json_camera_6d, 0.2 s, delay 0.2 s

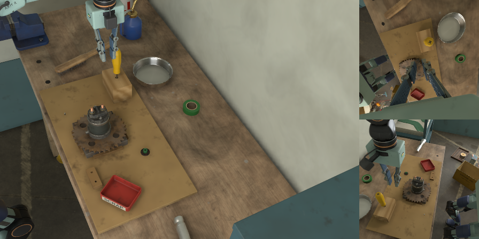R -224 -207 1309, -9 65 75, 88 -31 36, 20. Camera 1125, 8 -65 -76
{"arm": {"position": [-0.224, -0.207, 1.309], "rotation": [-0.469, -0.694, 0.546, 0.879, -0.307, 0.365], "gripper": 0.020}}

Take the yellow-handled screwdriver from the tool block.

{"arm": {"position": [-0.208, -0.253, 1.351], "rotation": [-0.468, -0.695, 0.547, 0.880, -0.308, 0.362], "gripper": 0.056}}
